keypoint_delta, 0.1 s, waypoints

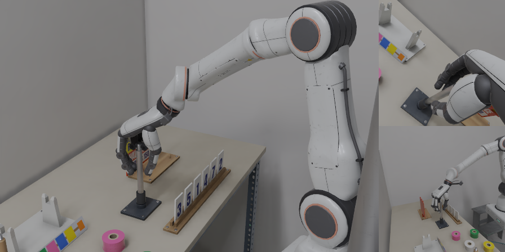R -134 634 1125, 1 100 0, -95 1 32, 27, tips 22 43 176, 33 91 178, 8 91 178, -14 57 94, -31 55 85. Base. Camera 771, 0 41 91, 100 -1 0

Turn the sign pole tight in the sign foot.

R500500501505501513491500486t500500500i500501500m500500500r500500500l501501499 B500500500
